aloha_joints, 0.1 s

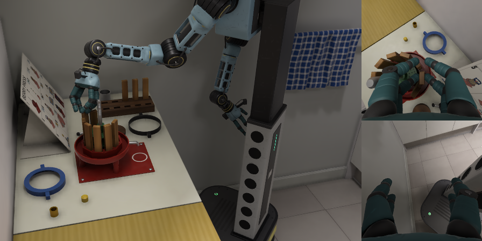R joints 16 -5 -126 23 -103 63 119, 44 -188 699, -51 -47 -72, -56 82 -13, 112, tips 19 -66 131, 19 66 131, -19 66 131, -19 -66 131. L joints 31 -5 50 89 -53 -81 134, 401 588 1052, -10 56 -82, 99 14 -3, 9, tips 19 13 131, 19 -12 131, -19 -11 130, -19 12 130. Torso joints 920. Base. Camera -548 1636 1857, 40 -76 -52, -88 -48 3
[0.545, -0.086, 0.881, 1.548, -0.920, -1.411, 2.339, 0.08, 0.019, 0.013, 0.131, 0.019, -0.012, 0.131, -0.019, -0.011, 0.130, -0.019, 0.012, 0.130, 0.284, -0.095, -2.200, 0.400, -1.803, 1.096, 2.078, 1.00, 0.019, -0.066, 0.131, 0.019, 0.066, 0.131, -0.019, 0.066, 0.131, -0.019, -0.066, 0.131, 0.920, 0.000, 0.000, 0.000]

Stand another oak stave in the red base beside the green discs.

[0.528, -0.089, 0.891, 1.520, -0.913, -1.376, 2.364, 0.08, 0.019, 0.012, 0.131, 0.019, -0.013, 0.131, -0.019, 0.006, 0.122, -0.019, -0.005, 0.122, 0.284, -0.095, -2.200, 0.400, -1.803, 1.096, 2.078, 1.00, 0.019, -0.066, 0.131, 0.019, 0.066, 0.131, -0.019, 0.066, 0.131, -0.019, -0.066, 0.131, 0.920, 0.000, 0.000, 0.000]
